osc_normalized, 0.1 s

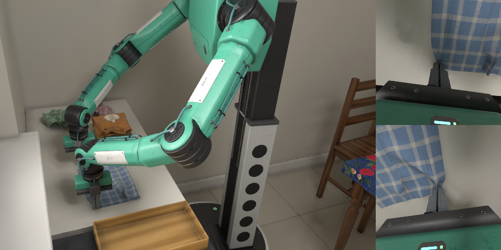R 579 -1 793, 0 -1 -100, 98 18 0, 1. L 531 249 793, -1 -1 -100, -99 -11 1, 1. Base. Camera 501 1206 1633, -24 -84 -49, -97 23 7

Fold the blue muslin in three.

[-0.003, 0.000, 0.003, 0.000, 0.000, 0.000, 0.99, -0.003, 0.000, 0.000, 0.004, -0.002, -0.001, 1.00, 0.000, 0.000, 0.000]
